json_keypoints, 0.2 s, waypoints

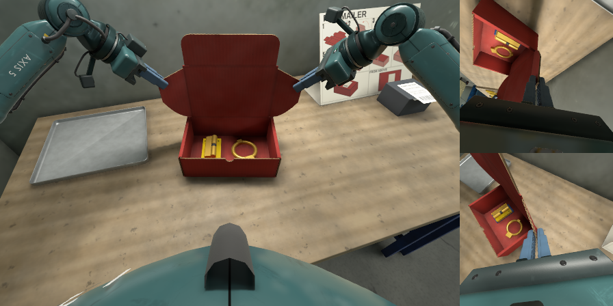R 593 -175 980, 36 55 -75, 88 -47 8, 7. L 596 169 986, 34 -53 -78, 89 45 8, 6. Base. Head 0 48. Camera 108 0 1266, 67 0 -74, 0 -100 0
{"right": {"points": [549.7, -241.2, 1070.0, 581.5, -168.6, 979.0, 605.0, -181.1, 981.0]}, "left": {"points": [555.7, 232.7, 1079.9, 607.8, 175.0, 987.5, 584.7, 163.5, 985.3]}, "base": [0.0, 0.0, 0.000], "head": [-0.001, 0.837]}

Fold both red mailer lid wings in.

{"right": {"points": [530.1, -228.8, 1067.7, 572.6, -160.7, 977.5, 593.1, -176.3, 979.1]}, "left": {"points": [538.2, 221.2, 1079.3, 597.5, 171.3, 986.8, 577.2, 156.7, 985.1]}, "base": [0.1, 0.1, 0.000], "head": [0.000, 0.836]}
